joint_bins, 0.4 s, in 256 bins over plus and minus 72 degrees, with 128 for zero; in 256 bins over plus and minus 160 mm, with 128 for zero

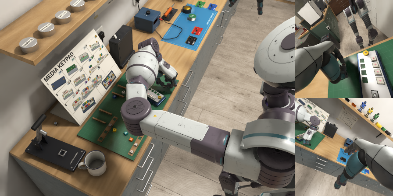R joints 102 132 -47 130 112 -70 12, 327 -561 405, 0 0 -100, 100 -9 0, 119, tips 21 -14 152, 30 130 154, 6 130 155. L joints 106 0 -89 75 113 -91 -96, 588 -234 33, 5 1 -100, 98 18 5, 1, tips 24 -41 133, 27 -71 136, 8 -54 86. Torso joints 439. Camera 262 696 1097, 27 -58 -77, -90 -43 1

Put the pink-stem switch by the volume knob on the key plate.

128 128 128 128 128 128 128 255 128 128 128 128 128 128 128 128 128 131 138 132 140 130 140 154 0 128 128 128 128 128 128 128 128 125 127
